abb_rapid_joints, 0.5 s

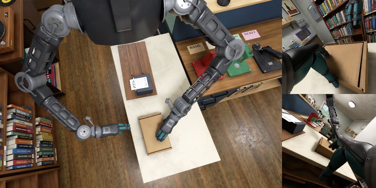R joints 30 50 -62 90 120 -45 -90, 429 -126 97, 2 39 -92, 3 92 39, 96, tips 16 -13 123, 24 106 124, 6 106 125, -10 41 66. L joints 45 50 -88 99 27 -17 40, 476 118 67, 9 -20 -98, -74 65 -20, 96, tips 15 12 123, 20 -97 126, 4 -107 125, -13 -107 122. Torso joints 638. Camera 583 -8 1065, -34 4 -94, 18 98 -2
T_ROB_R: MoveAbsJ [29.5,49.6,-62.0,90.2,120.4,-45.5,-90.4], vmax, fine, tool0;
T_ROB_R: g_MoveTo 96.0;
T_ROB_R: Set_thumb [15.7,-12.5,122.9];
T_ROB_R: Set_index [23.9,105.6,124.4];
T_ROB_R: Set_middle [6.2,106.3,125.3];
T_ROB_R: Set_ring [-9.9,40.6,66.4];
T_ROB_L: MoveAbsJ [45.0,50.3,-88.4,98.9,26.8,-16.8,39.5], vmax, fine, tool0;
T_ROB_L: g_MoveTo 96.0;
T_ROB_L: Set_thumb [15.3,12.3,122.6];
T_ROB_L: Set_index [20.3,-97.3,126.4];
T_ROB_L: Set_middle [4.3,-106.8,125.4];
T_ROB_L: Set_ring [-12.5,-106.9,121.6];
Set_torso [637.8];

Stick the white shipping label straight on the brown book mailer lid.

T_ROB_R: MoveAbsJ [17.8,54.6,-59.9,100.7,128.4,-39.7,-100.8], vmax, fine, tool0;
T_ROB_R: g_MoveTo 62.3;
T_ROB_R: Set_thumb [14.8,7.6,124.7];
T_ROB_R: Set_index [23.8,79.5,125.3];
T_ROB_R: Set_middle [6.1,81.7,125.3];
T_ROB_R: Set_ring [-9.7,40.1,66.5];
T_ROB_L: MoveAbsJ [62.3,56.9,-105.8,103.2,41.2,-9.0,30.2], vmax, fine, tool0;
T_ROB_L: Set_thumb [15.7,12.0,123.6];
T_ROB_L: Set_index [21.4,-105.1,124.3];
T_ROB_L: Set_middle [4.0,-106.2,125.3];
